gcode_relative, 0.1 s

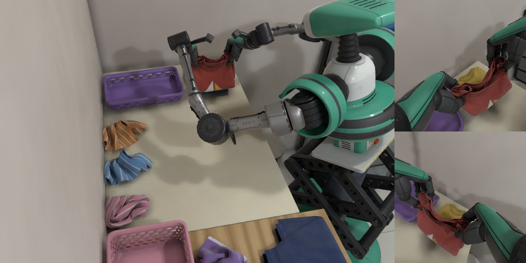R 539 83 923, 21 29 -93, 91 -39 9, 3, tips 13 37 125, 20 54 126, 3 54 127, -13 48 122, -28 49 109. L 607 189 924, -9 -21 -97, -72 69 -8, 2, tips 17 -41 123, 21 -58 125, 4 -57 125, -12 -52 121, -28 -55 109. Base. Camera -289 1068 1772, 51 -51 -69, -70 -71 0

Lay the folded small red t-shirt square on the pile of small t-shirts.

T1 G91 G1 X-0.6 Y-0.4 Z-0.8 A0.0 B0.0 C0.0 S0.0
T2 G91 G1 X-0.3 Y0.1 Z0.4 A-0.1 B-0.3 C0.0 S0.0
